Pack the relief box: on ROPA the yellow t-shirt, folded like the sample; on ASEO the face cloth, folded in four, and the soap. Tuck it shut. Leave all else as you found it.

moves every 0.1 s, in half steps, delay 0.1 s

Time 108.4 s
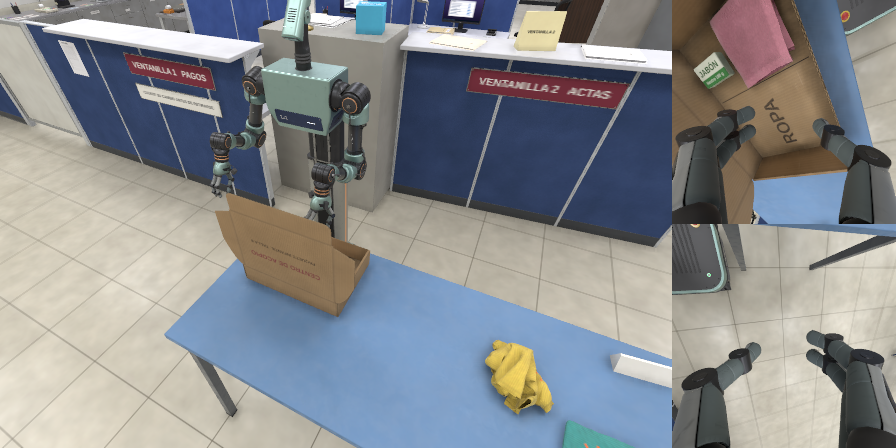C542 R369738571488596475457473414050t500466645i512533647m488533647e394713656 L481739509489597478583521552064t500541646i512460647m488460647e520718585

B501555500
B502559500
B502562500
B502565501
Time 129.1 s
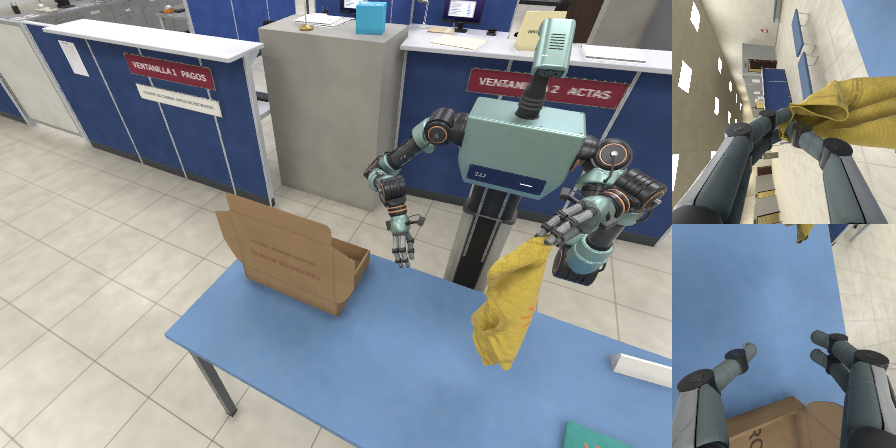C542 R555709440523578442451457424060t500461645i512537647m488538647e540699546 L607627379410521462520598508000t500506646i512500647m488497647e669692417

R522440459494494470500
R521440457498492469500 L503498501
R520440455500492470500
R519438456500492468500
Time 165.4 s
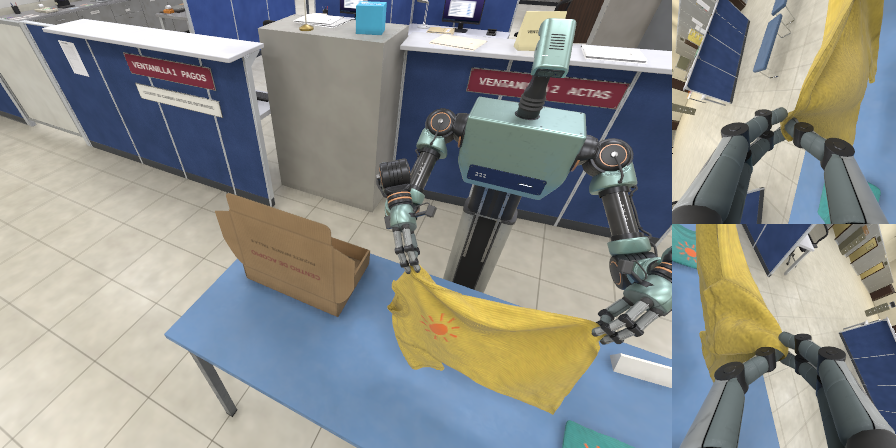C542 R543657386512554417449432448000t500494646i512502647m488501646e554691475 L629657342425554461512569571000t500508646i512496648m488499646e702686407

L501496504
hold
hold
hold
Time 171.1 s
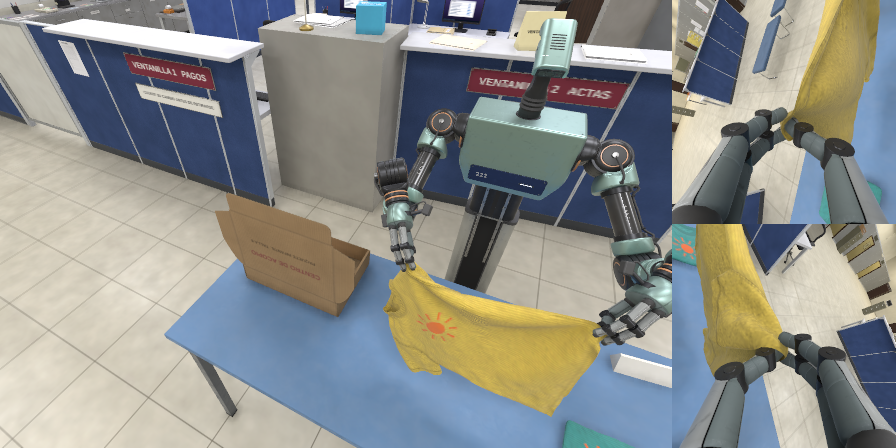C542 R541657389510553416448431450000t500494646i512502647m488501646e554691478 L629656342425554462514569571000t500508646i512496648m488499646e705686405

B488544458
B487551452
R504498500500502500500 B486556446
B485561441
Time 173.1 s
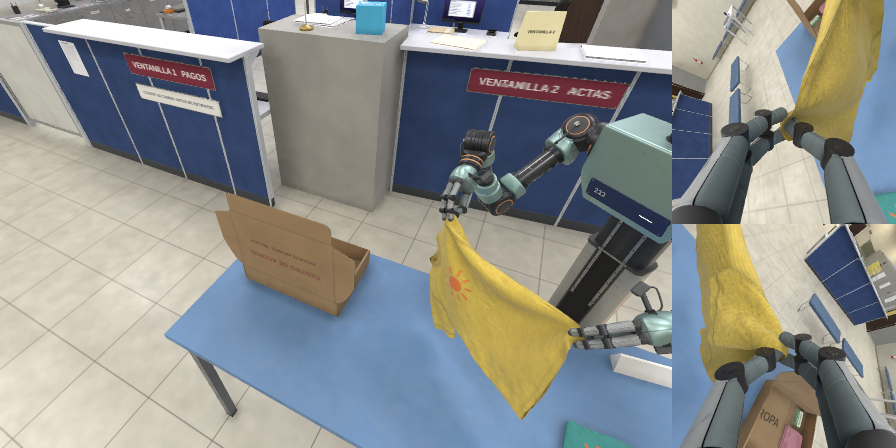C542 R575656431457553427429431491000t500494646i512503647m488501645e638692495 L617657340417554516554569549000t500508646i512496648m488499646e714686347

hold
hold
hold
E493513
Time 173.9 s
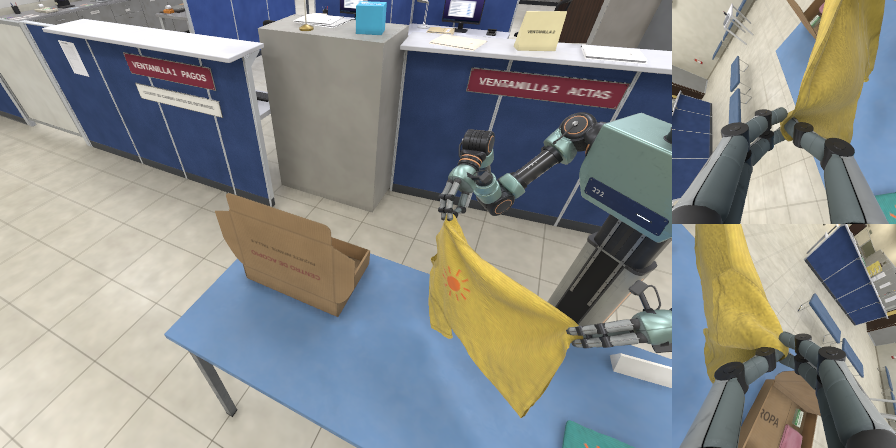C542 R575657431457553427429431491000t500494646i512503647m488501645e638692495 L617657341417554515554569549000t500508646i512496648m488499646e714686346

hold
hold
hold
hold
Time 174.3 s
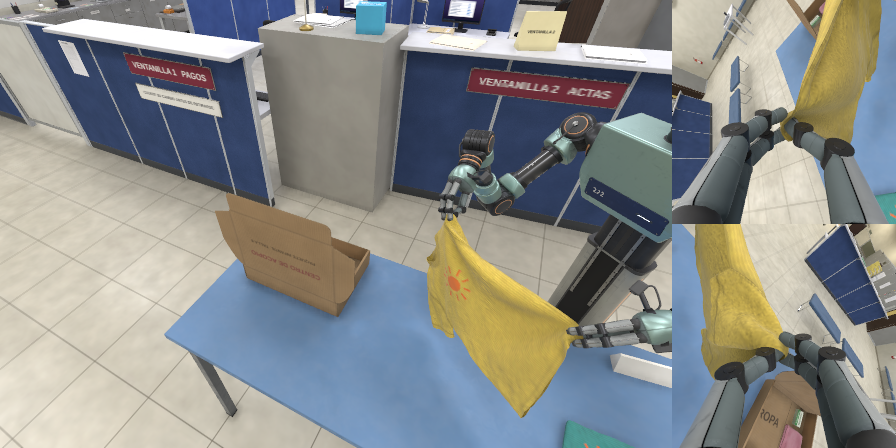C542 R575657431457553427429431491000t500494646i512503647m488501645e638692495 L617657340417554516554569549000t500508646i512496648m488499646e714686346

hold
hold
hold
hold
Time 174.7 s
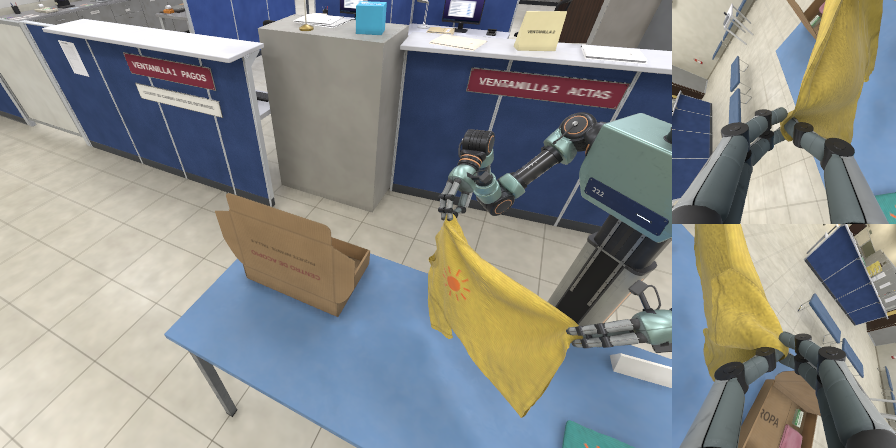C542 R575657431457553427429431491000t500494646i512503647m488501645e638692495 L617657341417554515554569549000t500508646i512496648m488499646e714686346

hold
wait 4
R511498514 L511498514
R521498525501500498500 L521498525501500498500
R525496531 L527498532
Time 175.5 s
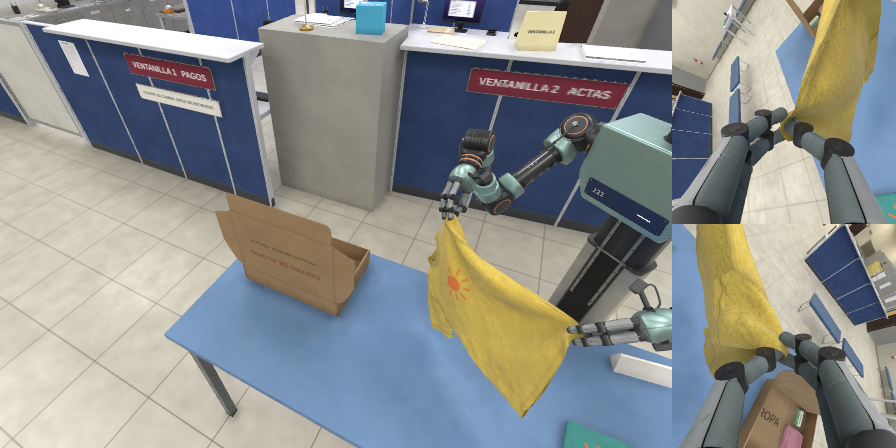C542 R576657433457554427428431491000t500494646i512503647m488501645e638692496 L618657342417554516554569549000t500508646i512496648m488499646e715686346

R525494531499498497500 L527500532501502498500
R523496531499498497500 L526502530503502499500
R524498529502498496500 L525504527
R525498527 L525504527501502498500
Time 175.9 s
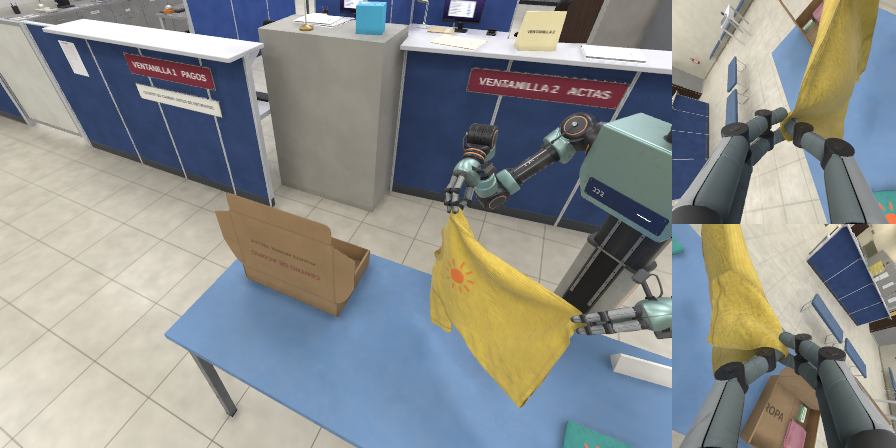C542 R581656439459554427427432490000t500494646i512503647m488500645e638693504 L623657348418555517555568549000t500508646i512496648m488499646e718688346

R526498525499498497500 L526504525502502496500
R527498528499498497500 L528504526
R527498528 L528506526
R526496525502500496500 L528508526503502499500
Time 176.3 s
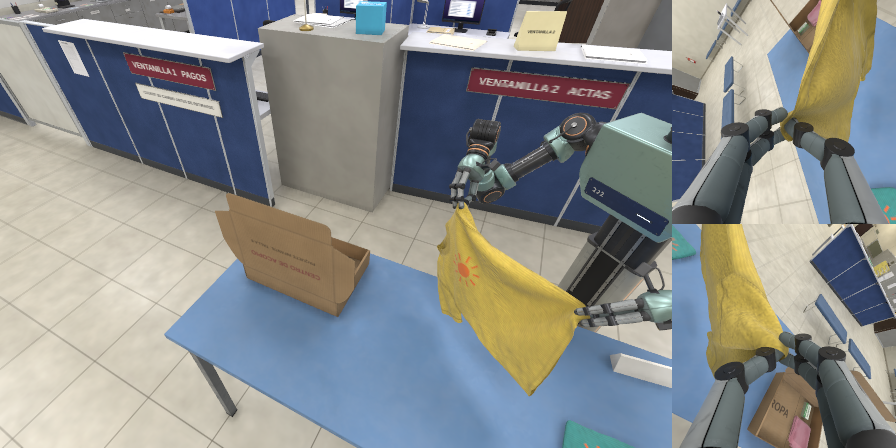C542 R586656444461555427426433489000t500494645i512503647m488500645e638693513 L628659353419556518556566550000t500508646i512496648m488499646e723689346

R527496523502498496500 L528510524503502497500
R528498522500498496500 L529510522
R528500522500498496500 L528512522502502496500
R528500522 L528514520
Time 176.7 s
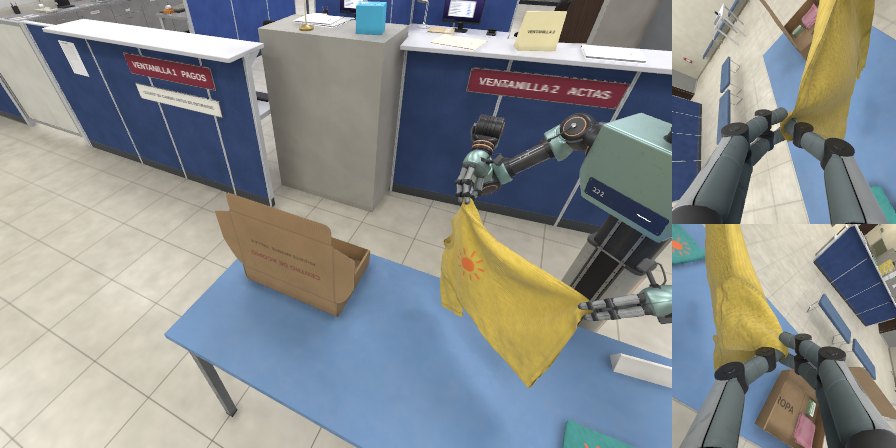C542 R591656449463557427424436488000t500494645i512503647m488500645e638691523 L634661358420557519557565550000t500508646i512496648m488499646e729690344

R528504522501498498500 L529516518
R527512517 L528520515501502498500
R525518512501500498500 L525522512502502496500
R522524510502500496500 L522524510
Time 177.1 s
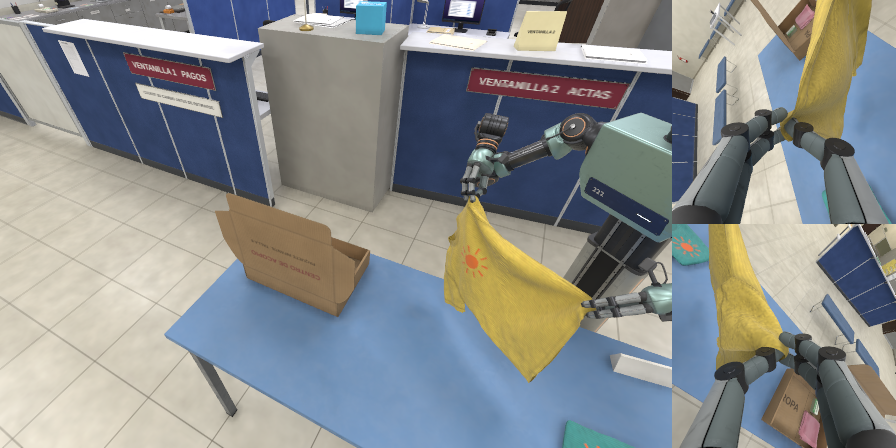C542 R597658453464558427424437487000t500494645i512503647m488500645e639690533 L639665362421558520559563550000t500508646i512496648m488499646e738690342

R518528508 L521524507501500498500
R516530508501498498500 L517526506501500498500
R513532506 L512530503
R504530502503500499500 L502530501499500497500
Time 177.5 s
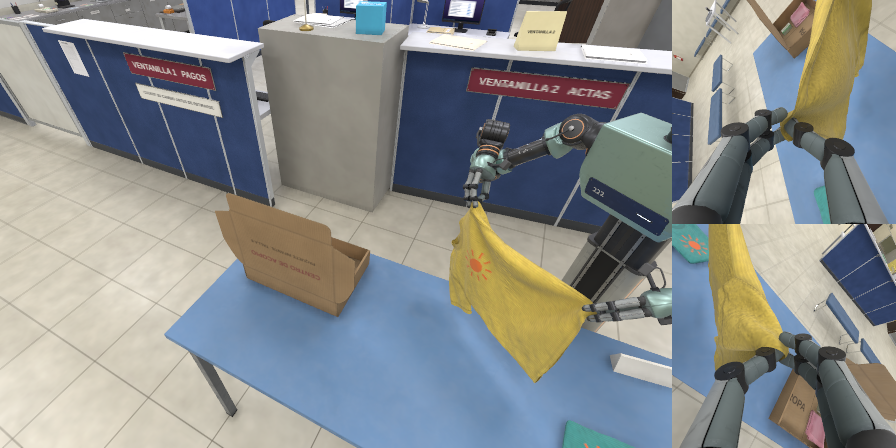C542 R600665454466559427423438486000t500494645i512503647m488500645e644691541 L643671363422559521560562550000t500508646i512496648m488499646e747688340

R492530498 L493530497
R482528492503500499500 L484528492
R478524490 L478524490499500497500
R476520489503502499500 L478520490
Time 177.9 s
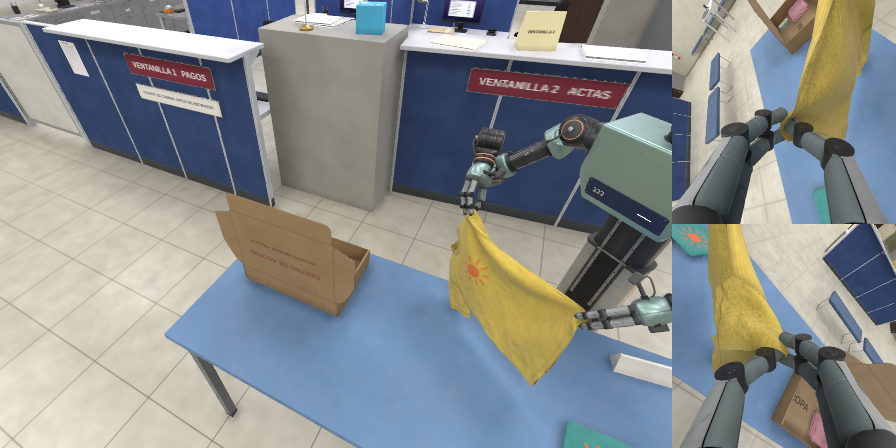C542 R598671453466560428422439485000t500494645i512503647m488500645e648695539 L640678362423560520561561550000t500508646i512496648m488499646e747693344

R476518491 L476518489
R476516489 L476516489498500499500
R476516489502500501500 L475516488
R475516488 L475516488
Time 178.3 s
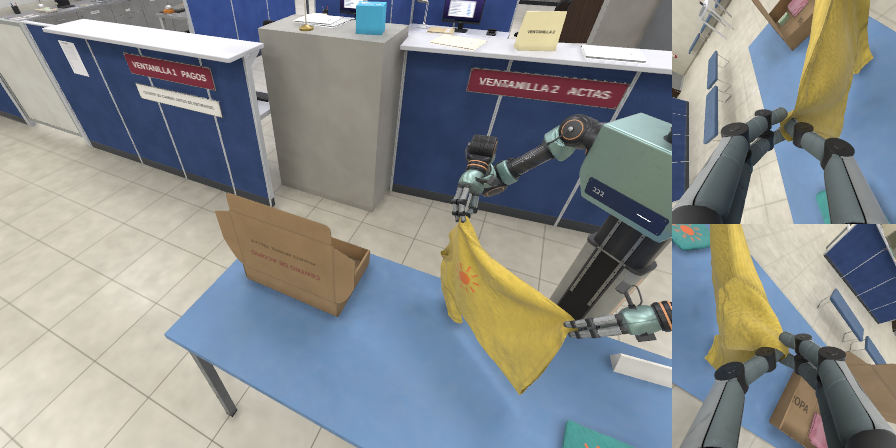C542 R592676450466561429422439485000t500494645i512503647m488500645e648699531 L634682360424561520562561550000t500508646i512496648m488499646e739699351

R473516487 L475516488498498499500
R475516488502502501500 L475516488
R475516488 L475516488
R476518489 L476518489498500499500
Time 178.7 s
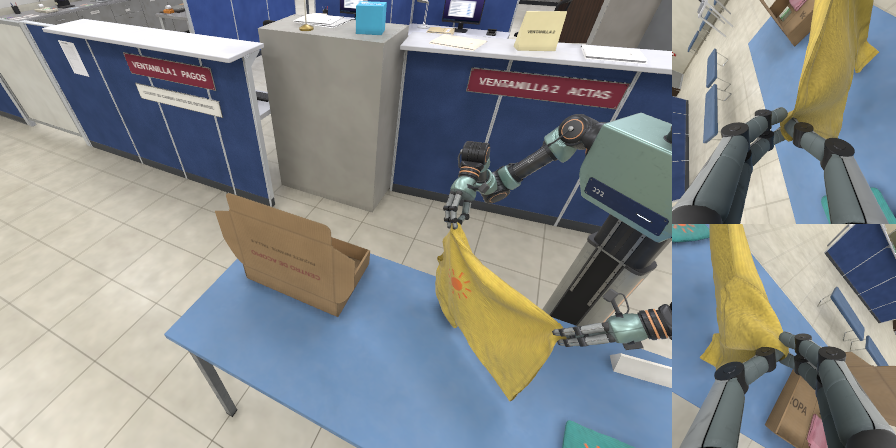C542 R586680447466562430422439484000t500494645i512503647m488500645e649701523 L628686357424562519562561550000t500508646i512496648m488499646e733702356

R476518489502500501500 L478518490499500497500
R477520492 L478520490
R478522490503502499500 L476520489498500499500
R478522490503502499500 L477522487498498499500
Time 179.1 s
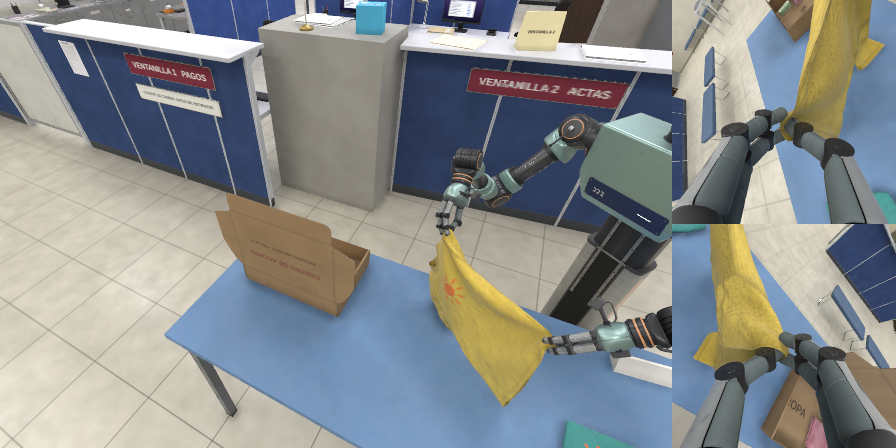C542 R581684445466563430422439483000t500494645i512503647m488500645e649702518 L623691354425563519563560549000t500508646i512496648m488499646e728703360

R478520490 L478522490499498497500
R478520490502500501500 L480522491
R478522490503502499500 L478522490498500499500
R478522490504502500500 L478522490496500498500
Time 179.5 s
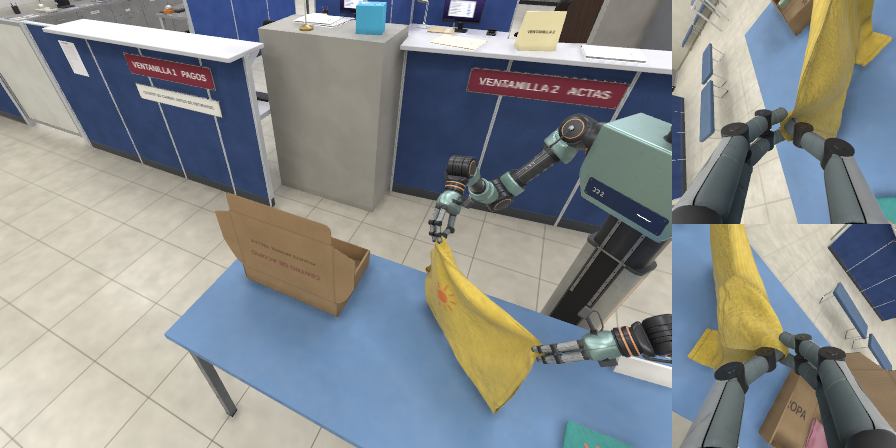C542 R575689442466564431422440483000t500494645i512503647m488500645e649702513 L618696352426564518564560549000t500508646i512496648m488499646e723704363

R478522490 L478522490
R480522491 L478520490499500497500
R480522491503500499500 L478520490499498497500
R477522492504500500500 L480520491497498497500
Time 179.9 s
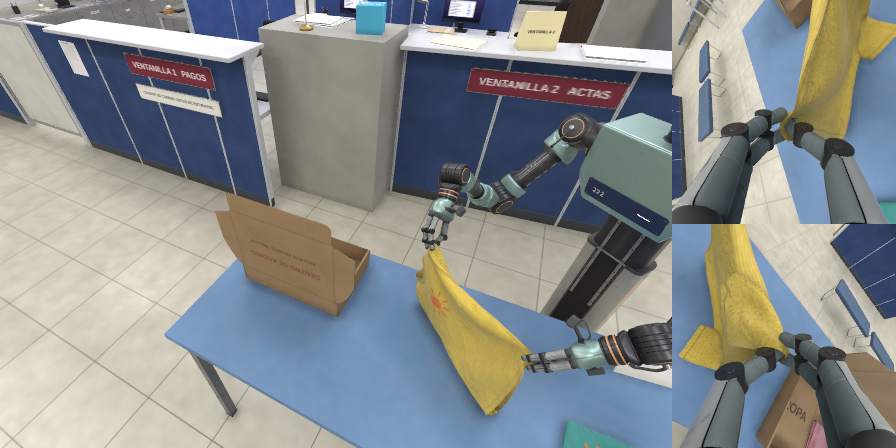C542 R570695440466566433422441482000t500494645i512503647m488500645e649702509 L612701349427566517565559548000t500508646i512496648m488499646e719704366

R478522490504502500500 L480524491497500497500
R481522489504502500500 L478522490497500497500
R478520490 L478522490
R478520490503500499500 L478522490499500497500
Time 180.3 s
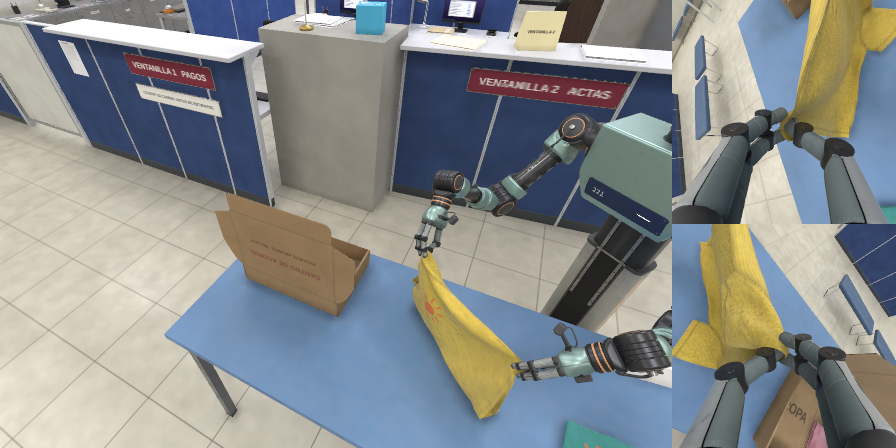C542 R565700437466568435421442480000t500494645i512503647m488500645e648701505 L607707347428568516566558548000t500508646i512496648m488499646e714703368

R480522491505500498500 L480522491497500497500
R480522491 L480520491497500497500
R478522490504502500500 L480522491499498497500
R480522491 L478522490497498497500
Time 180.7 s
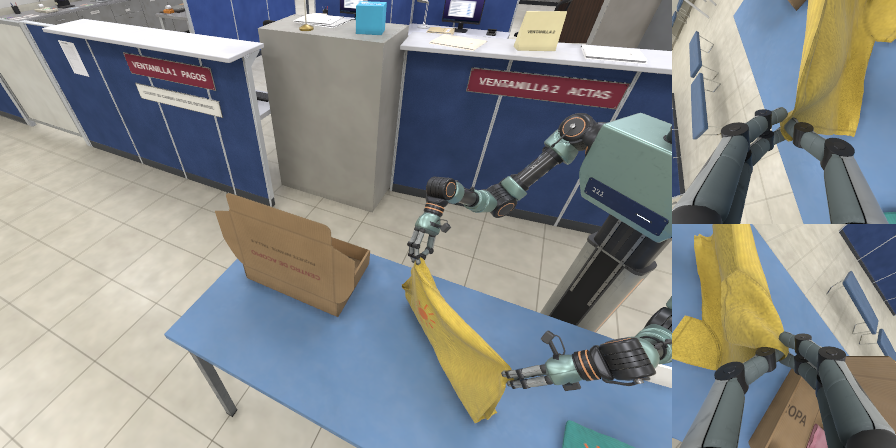C542 R560705435467570437421443479000t500494645i512503647m488500645e646700501 L602712345430570515567557547000t500508646i512496648m488499646e710701369

R482520492503500499500 L482520492497500497500
R488512497 L489510495
R497502501502502501500 L498502499
hold
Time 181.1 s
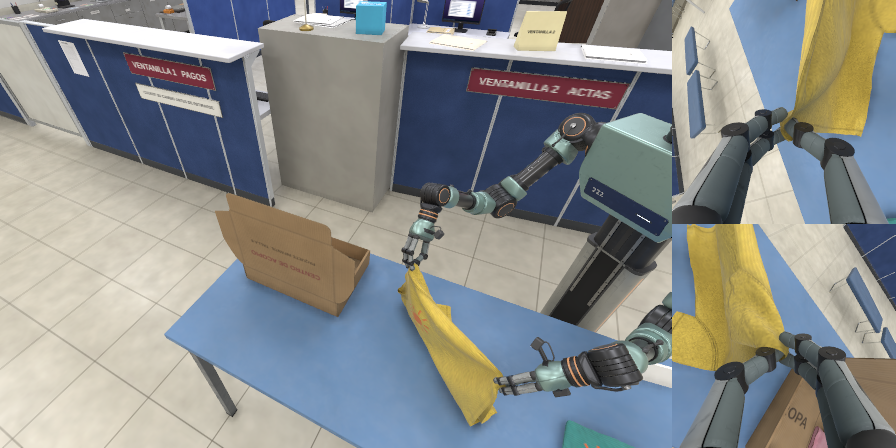C542 R556709433467572439420444478000t500494645i512503647m488500645e644698498 L599716343432572514568556547000t500508646i512496648m488499646e706699370

hold
hold
hold
hold
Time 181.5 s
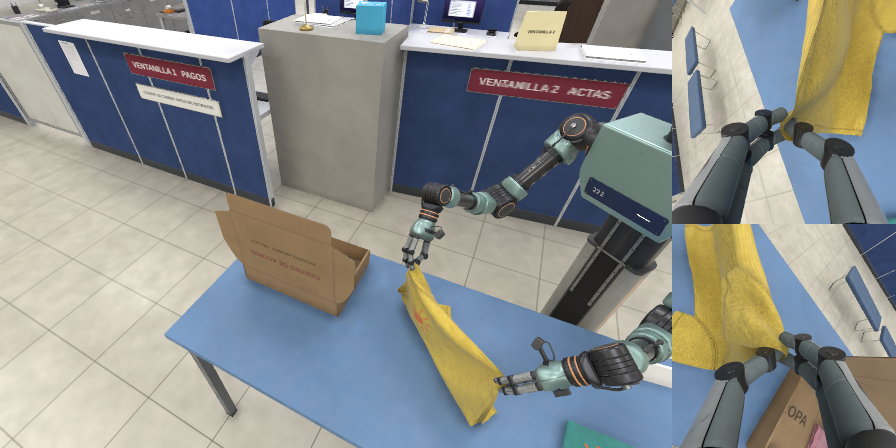C542 R557709434466572439420444478000t500494645i512503647m488500645e644698498 L599716343431572514568556547000t500508646i512496648m488499646e706699370

hold
hold
hold
hold
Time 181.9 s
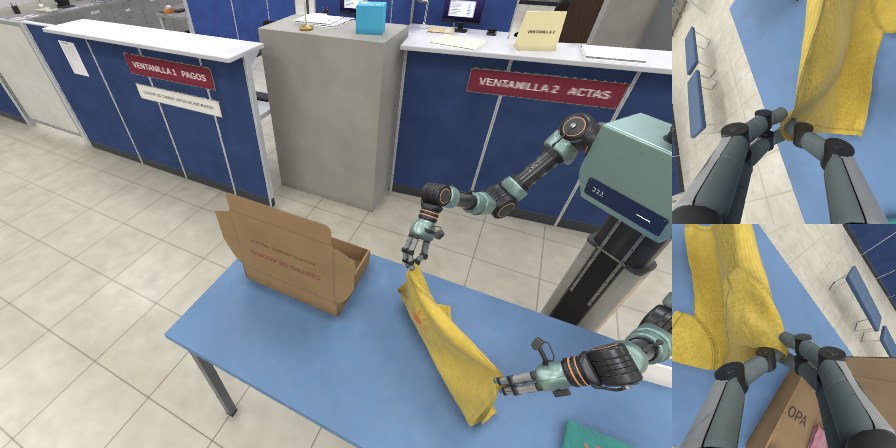C542 R557709434466572439420444478000t500494645i512503647m488500645e644698498 L599716343431572514568556547000t500508646i512496648m488499646e706699370

R502498501
hold
hold
hold
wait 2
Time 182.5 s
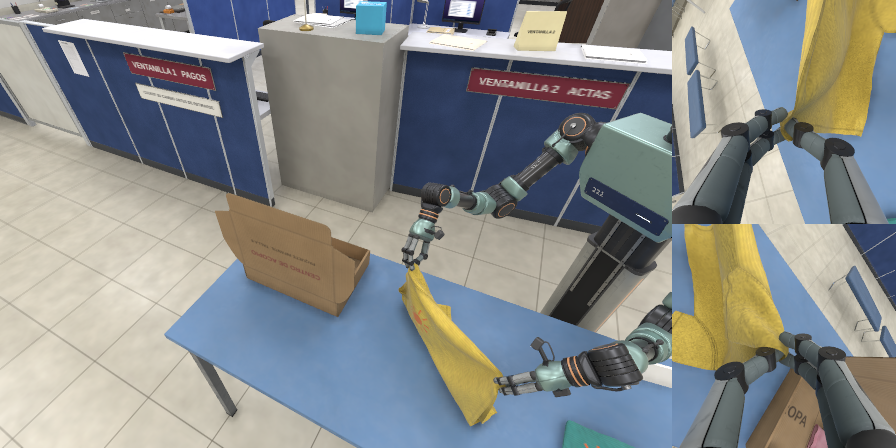C542 R556709434466572439420444478000t500494645i512503647m488500645e644698498 L599716343432572514568556547000t500508646i512496648m488499646e706699370

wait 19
R504500502 L504500502
R513506506 L513508506501500498500
R524516511501498498500 L522516510
R529522513 L527518513
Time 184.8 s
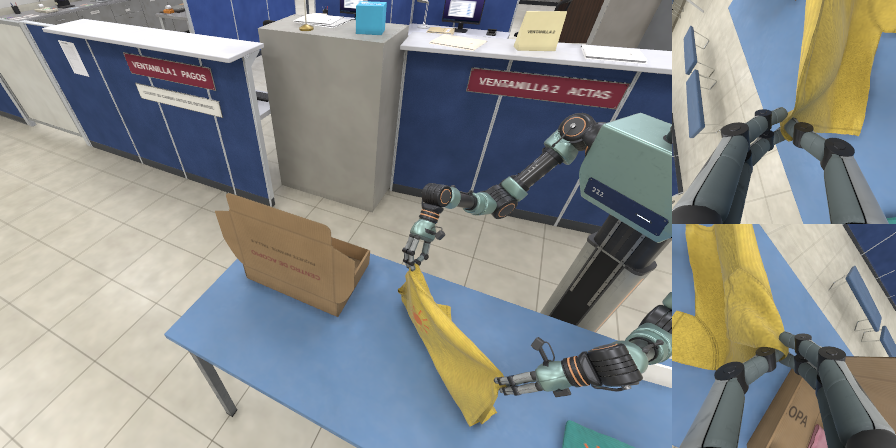C542 R558711434466572439420444478000t500494645i512503647m488500645e645699499 L600717343432572514569556547000t500508646i512496648m488499646e707700370

R529520513503500499500 L527518513498500499500
R527520513 L527520513499500497500
R528522511 L527522513
R527522513503500499500 L525520512501500498500
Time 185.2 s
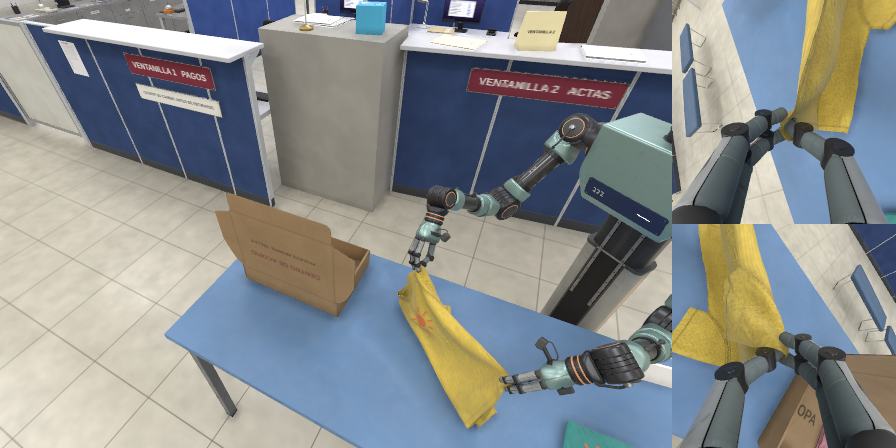C542 R564715437467573440420445477000t500494645i512503647m488500645e650703501 L606722346433573513569555547000t500508646i512496648m488499646e712704372

R527522513 L525520512499500497500
R527520513 L527520513
R527520513501500498500 L527520513499500497500
R527520513 L525520512
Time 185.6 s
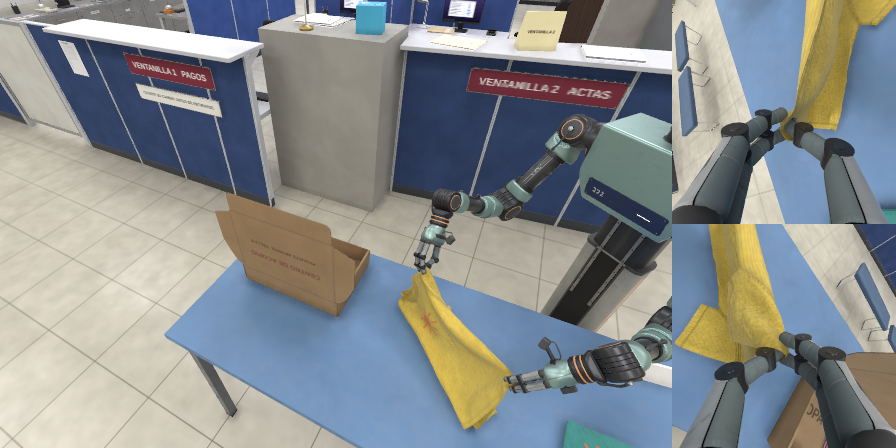C542 R569721439468574441420446476000t500494645i512503647m488500645e655706504 L611727348434574513570554547000t500508646i512496648m488499646e717707374

R527522513503500499500 L525520512501500498500
R527522513503500499500 L525520512501500498500
R527522513503500499500 L525520512499500497500
R527522513503500499500 L525520512499500497500
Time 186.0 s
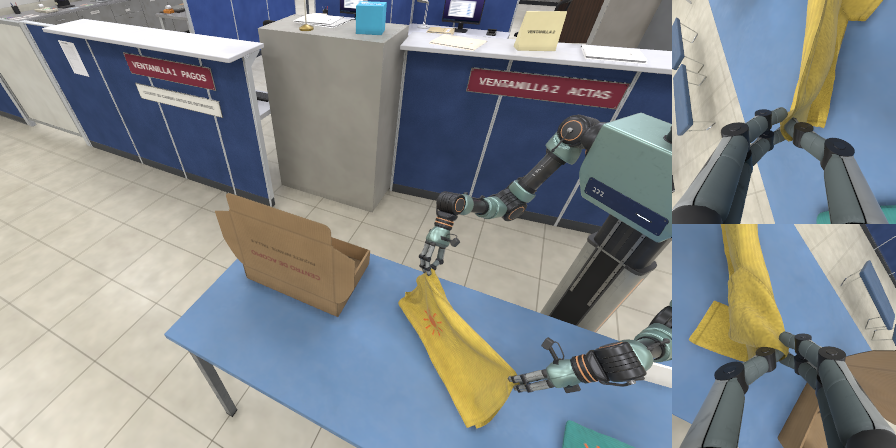C542 R574725441469575442419447475000t500494645i512503647m488500645e660709507 L616732351435575513571553547000t500508646i512496648m488499646e723709375

R527520513503500499500 L525520512
R527520513 L525520512499500497500
R527522513501500498500 L524518511500500496500
R525522512503500497500 L525520514
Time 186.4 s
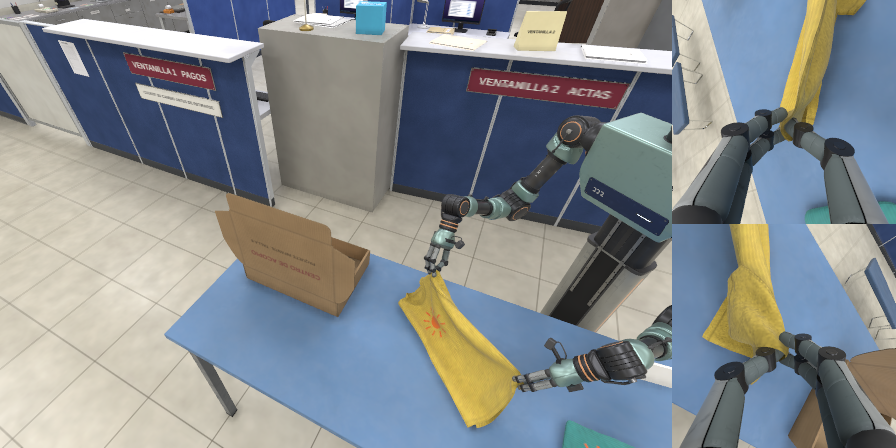C542 R580730444469576443419448474000t500494645i512503647m488500645e665712510 L621736353437576512572552546000t500508646i512496648m488499646e728712378

R525522512 L525520514
R527520513503500499500 L525520512499502497500
R527522513 L524518511
R527522513503500499500 L524520511499500497500
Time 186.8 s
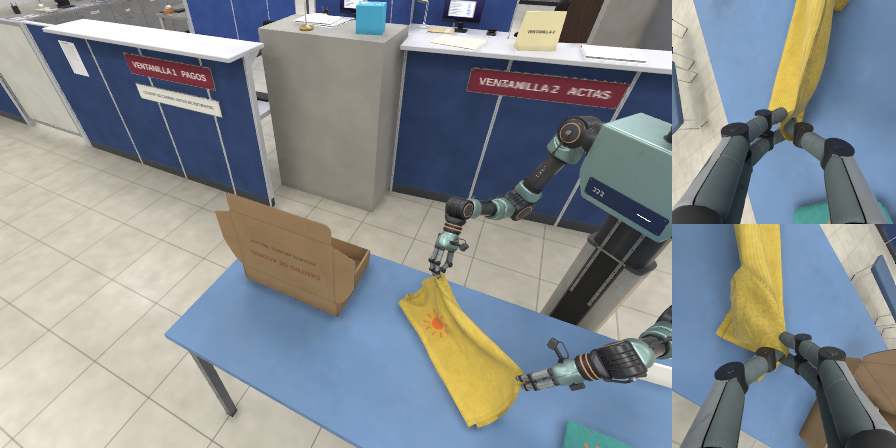C542 R585735446470578444418449473000t500494645i512503647m488500645e670714512 L626741355438578513573550546000t500508646i512496648m488499646e732713380

R527522513 L524520511
R527522513502500496500 L524518511501500498500
R525522514503500497500 L524518511502500496500
R525522512 L524520511500500496500
